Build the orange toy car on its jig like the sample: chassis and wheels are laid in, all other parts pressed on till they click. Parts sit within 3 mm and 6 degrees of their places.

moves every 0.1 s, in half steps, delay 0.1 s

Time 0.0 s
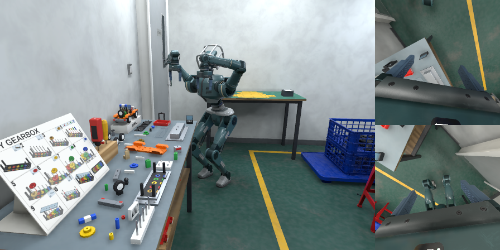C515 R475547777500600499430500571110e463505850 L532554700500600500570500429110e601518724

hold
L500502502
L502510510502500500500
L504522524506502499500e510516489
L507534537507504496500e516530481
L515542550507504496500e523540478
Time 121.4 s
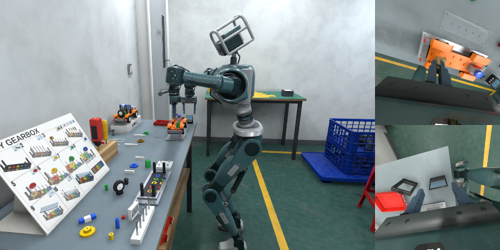C515 R504601697500600500599500488068e547533758 L482585619499600499502501600007e487519546

L523532535502510500500
L507528513502504500500
L502514501
hold
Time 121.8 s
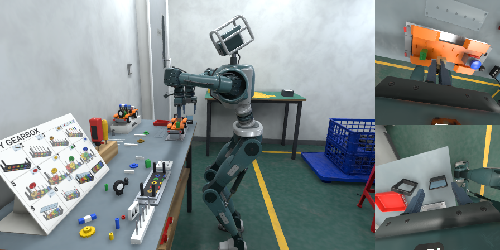C515 R504601697500600500599500488068e547533758 L488591628499600500511500599007e484522555

hold
hold
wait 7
R502522500e495500497 L499514502
R504542499500498500500 L497526503
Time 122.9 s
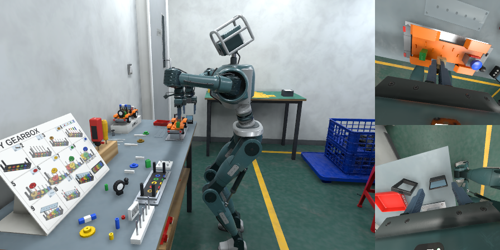C515 R504601697500600500599500488068e547533758 L488592628499600500511500599007e484522555

R502552500 L496528501
R500550500 L498520500
R500540500 L500514500
R500528500500500502460 L500510500
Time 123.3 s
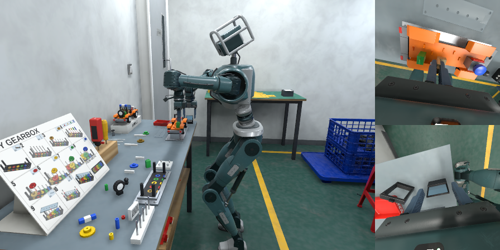C515 R504611697500600500599500489068e545535757 L487597629499600500511500599007e484525556

R500514500500500502460 L500508500
R500504500500500500460 L500508500
R502500500500500500460 L500506500
R500500500500500500490 L500506500
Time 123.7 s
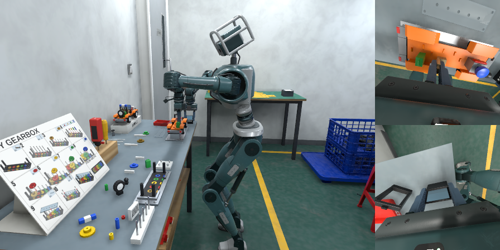C515 R504614697499600500599501489052e544536757 L487598629499600500511500599007e484526556

R500500500500500500490
R500500500500500500490
hold
hold
hold
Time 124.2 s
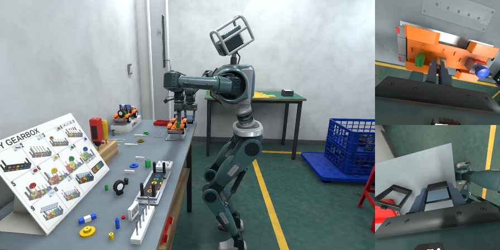C515 R505614697499600500599501489052e544536757 L487599629499600500511500599007e484526556

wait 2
L500512498
L500520498498500500500e498504509
L500526498e498504509
L500534498
hold
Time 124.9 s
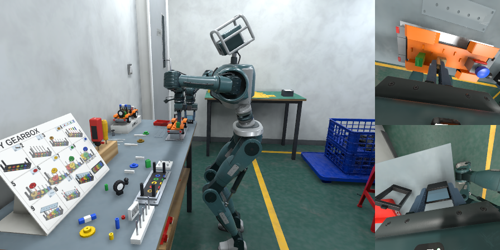C515 R505614697499600500599501489052e544536757 L487599629498600500511500599007e483525557

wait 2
L500532498
L500520498
L500508500500500498500
L500506500
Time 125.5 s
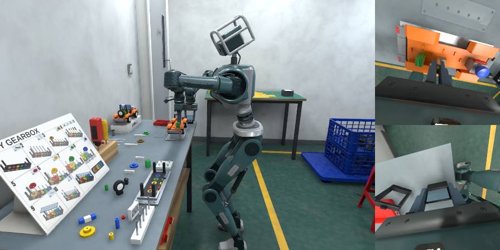C515 R505614697499600500599501489052e544537757 L487599629498600500511500599007e484525557

hold
hold
L500506500500500500514
hold
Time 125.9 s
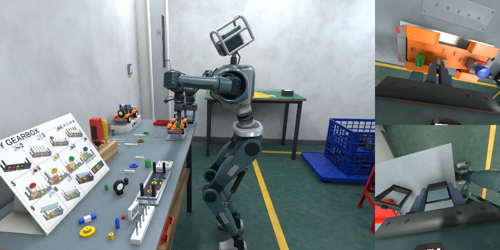C515 R505614697499600500599501489052e544536757 L487599629499600500511500599007e484525557

hold
hold
R500488500 L500484500
R500466500 L498456500
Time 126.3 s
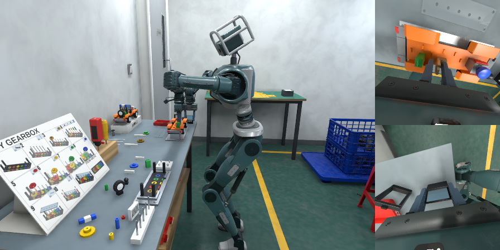C515 R505614697499600500599501489052e544536757 L487599629499600500511500599021e484525557

R500452500 L498424499
R498454500 L499402494
R500468500 L498418469500506498513
L498458428500514498500
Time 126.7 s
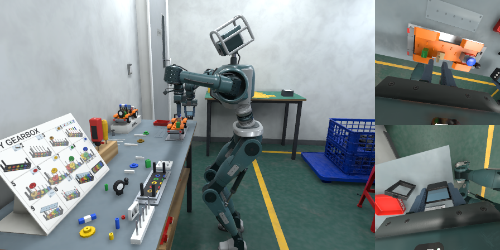C515 R504605697499600500599501489052e546534758 L487583628498600500511500599021e485518554

L497496398500520500500
L496510387500522500500
L497514389500522498500e553516394
L497514389500522498500e563516399
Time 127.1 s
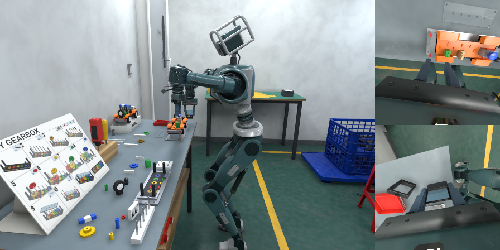C515 R505604697499600500599501489052e547533758 L487581607499600500525500597034e492518535

L497514389500522500500e574520401
L497514389500522500500e582524407
L496516387500524500500e588524418
L497514389500524500500
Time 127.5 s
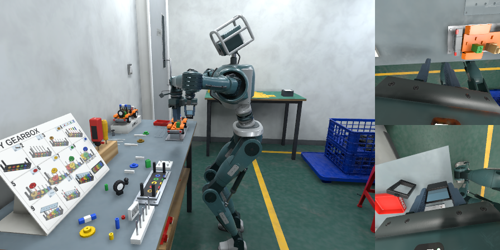C515 R505604697499600500599501489052e546533758 L486584583500600501540499591034e508522514

L496514387498522500500
L496514387498522500500
L496514387498522500500
L497514389498524500500
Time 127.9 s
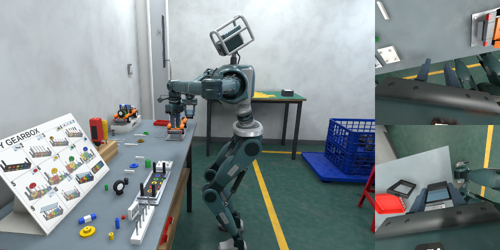C515 R505604697499600500599501489052e547533758 L485587560500600501555499584034e528529500

L496514387500524500500
L494514386500524500500
L495512390498522500500
L497514389498522500500
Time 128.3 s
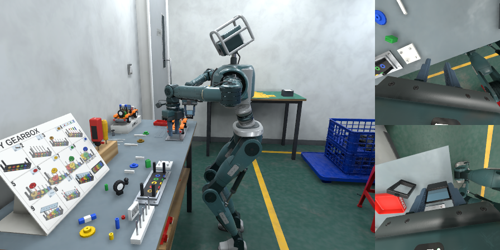C515 R505604697499600500599501489052e546533758 L485590539500600501566499575034e546534495

L496514387498522500500
L494514388498524500500
L495516390498524500500
Re498500500 L496518396500522500500e516510500
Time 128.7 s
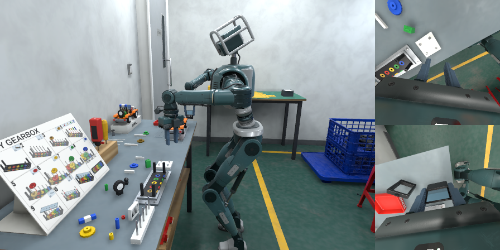C515 R505604697499600500599501489052e546533758 L484593512500600500579500561034e556536493

L498522418500516500500
L499528455498510500500
L498526484
L499514496
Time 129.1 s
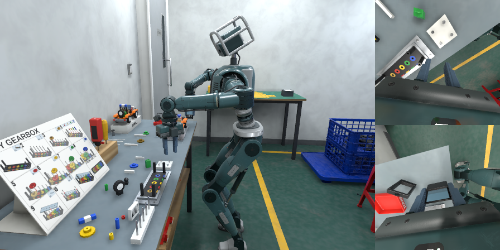C515 R505604697499600500599501489052e546533758 L484598498500600500585500553034e558537493

R500500500
hold
hold
B500501498
B499502493
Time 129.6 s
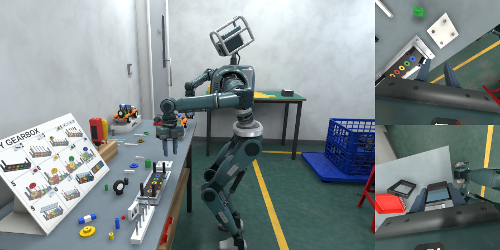C515 R505604697499600500599501489052e546533758 L484599498500600500585500553034e558537493

B497504485
B496505476
B494507468
B493510461
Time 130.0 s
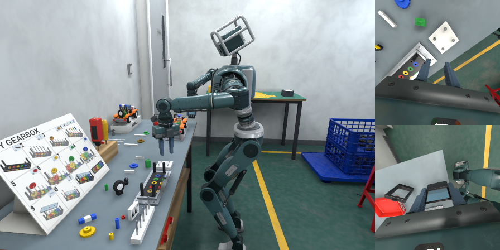C515 R509604699499600500599501484052e553533758 L478599501500600500587500548034e554537493

R500500500 B492512454
B491513447
B490514440
B490516435
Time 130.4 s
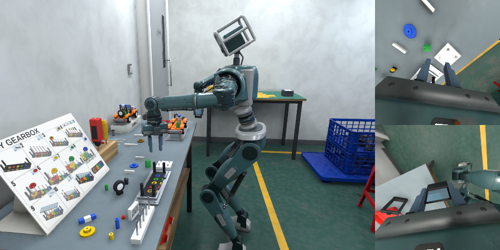C515 R521604702499600500596501472052e573533755 L466599509500600500593500538034e539537492

B489518430
B488519425
B487519421
B487520418
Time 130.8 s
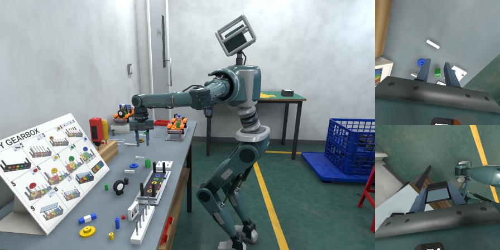C515 R544604704499600500587501451052e602533745 L446599529500600500599500515034e516537495

B487521416
B487522415
B486522415
B486521414
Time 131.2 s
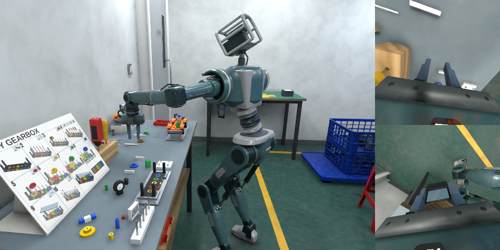C515 R568604701499600501572501431052e635533727 L430599555500600500600500491034e490537505

B487521415
B487520417
R500500500500500498500 B487520421
R500500500 B488519425
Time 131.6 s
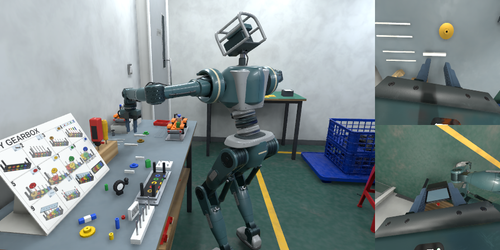C515 R589604693499600501555501417052e662533699 L422599581500600500595500469034e467537521

B489518428
B489517432
B490515438
B491513444
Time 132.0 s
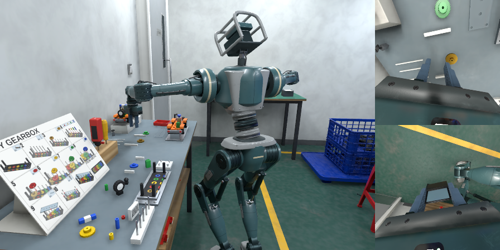C515 R608604679500600500534500406052e679533672 L420599609500600500585500448034e450537539

B492512451
B493510458
B494508466
B495506474
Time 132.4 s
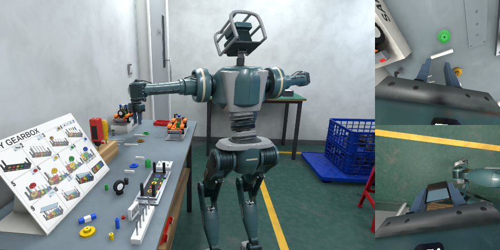C515 R618604669500600500521500402052e688533651 L422599626500600500577500436034e442537553

B496505481
B498503490
hold
hold
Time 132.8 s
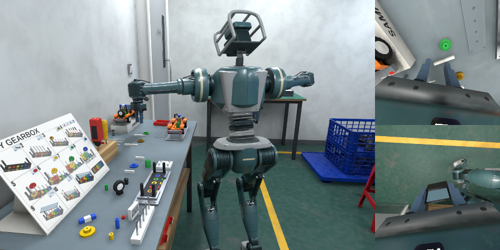C515 R621604665500600500516500401052e690533642 L423599632500600500574500433034e439537559

hold
hold
Re499490502 L479492497500504500500e499484502
L455486493500510500500
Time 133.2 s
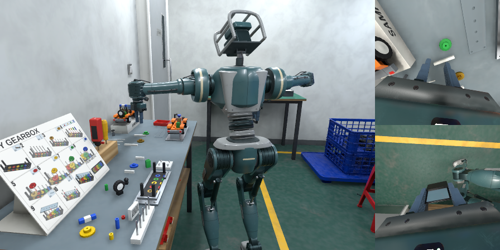C515 R621604666500600500516500401052e690533642 L422599632500600500574500432034e439537559

L425496488500518500500
L403512483500522500500
L390516483500524500500
L388516481500524502500
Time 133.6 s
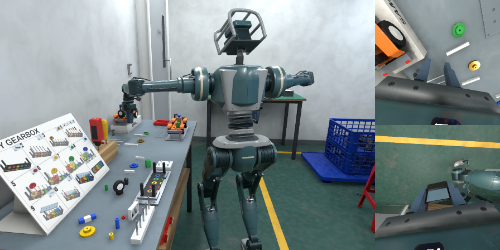C515 R621604666500600500516500401052e690532642 L405599629500600500564500423034e438534561

L393516484500524502500
L401518484499524502500
L431524489499516502500
L463526493500508502500
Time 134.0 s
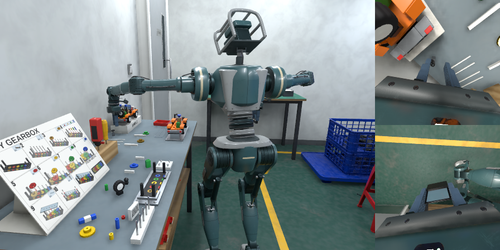C515 R621604666500600500516500401052e690532642 L384603625500600500551500414034e436534572

L485518498500504502500
hold
hold
hold
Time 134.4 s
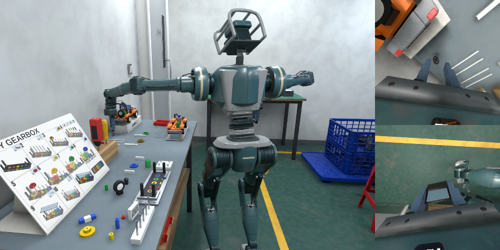C515 R621604666500600500516500401052e690532642 L381606625499600500548500412034e436534576

hold
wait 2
L499504504500494498500
L498510507501488498500
L498524507501488498500
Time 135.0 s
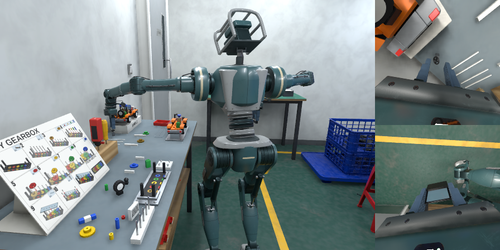C515 R621604666500600500516500401052e690532642 L381606625500600500551500414034e436534577

L497536503500490500500
L499538502
L500532500e499500513
L500526500
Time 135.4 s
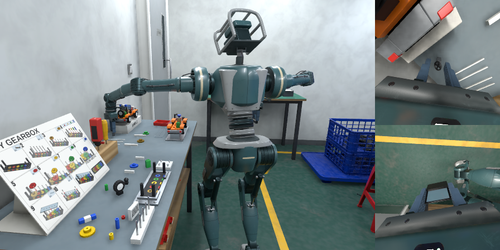C515 R621604666500600500516500401052e690532642 L381613626500600500556500417034e436536580

L500518500
L500512498
hold
L500500500
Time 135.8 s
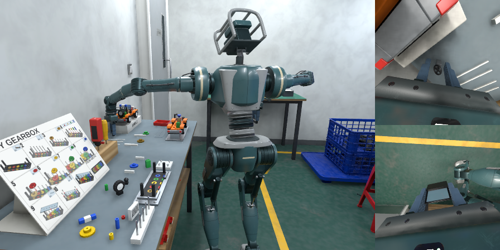C515 R621604666500600500516500401052e690532642 L381617626500600500556500417034e436536582

L500500502500500500466
hold
L500500500
hold
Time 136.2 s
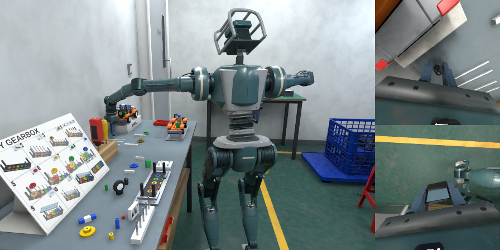C515 R621604666500600500516500401052e690532642 L381617626500600500556500417019e436536583

hold
hold
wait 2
L500482500
L504466501500498500500
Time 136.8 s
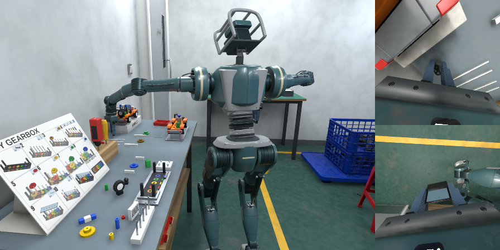C515 R621604666500600500516500401052e690532642 L381617626500600500556500417016e436536583

L529464499502484500500
L557472498502466500500
L581478502502448500500
L593482509500438500500
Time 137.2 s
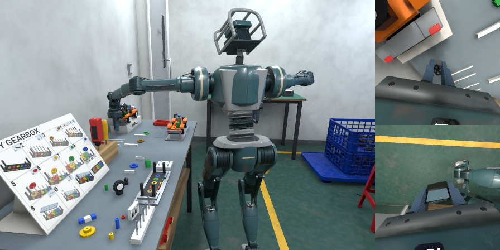C515 R621604666500600500516500401052e690532642 L388610626500600501569501427016e436534573

L598484512500432500500
L598484512500432500500
L598484512500430500500
L598484512500432500500e509506477
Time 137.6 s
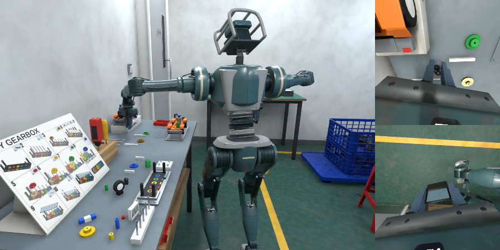C515 R621604666500600500516500401052e690532642 L409606628498600501595502468016e438534561

L598484512500432500500e506510482
L597484515500432500500e502504491
L596484513500430500500
L598484512500430500500
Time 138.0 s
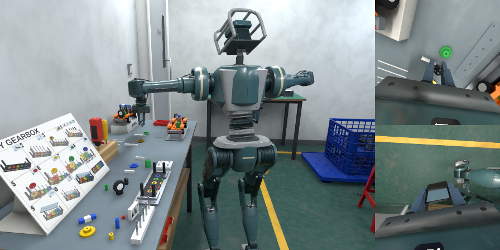C515 R621604666500600500516500401052e690532642 L429602631497600500599503516016e439535558

L598482512500430500500
L598482512500430498500
L598484512498430499500
L598484510498430500500
